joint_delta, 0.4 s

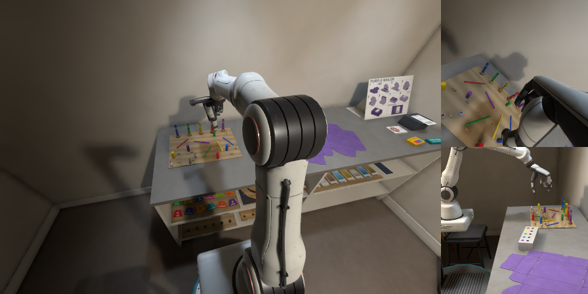R joints 0 15 92 -12 42 -17, 721 10 1019, -1 -8 -100, 100 9 -2, 42, tips 22 21 175, 22 105 167, 9 62 106, -14 57 94, -31 55 85. Torso joints 448. Base. Camera 22 137 1519, 70 -17 -69, -24 -97 0

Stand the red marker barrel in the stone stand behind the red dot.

R516658320504510438486t501512479i502490489m500500500r500500500l501499500
